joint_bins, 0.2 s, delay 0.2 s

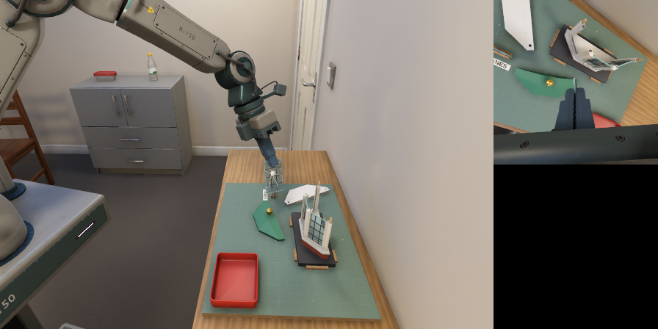R joints -40 33 -1 91 -26 42 9, 578 334 208, 41 -6 -91, 66 -66 34, 1. Torso joints 587. Camera 687 -264 554, -24 83 -51, 96 27 -1

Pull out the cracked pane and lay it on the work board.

103 135 112 138 110 137 168 0 128
